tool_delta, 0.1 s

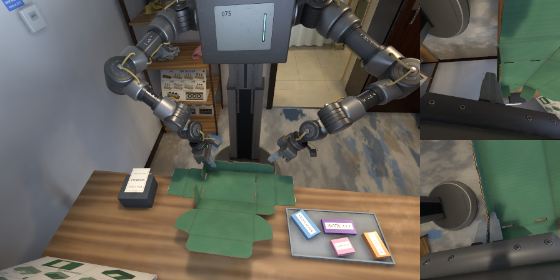R -63 768 596, 34 94 -6, -16 -1 -99, 3. L 178 737 579, -58 81 10, -39 -17 -90, 0. Base. Camera 817, -7 72 69, 99 10 0

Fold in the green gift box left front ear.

R493500498501500500497 L519507520501502509500 B500500500
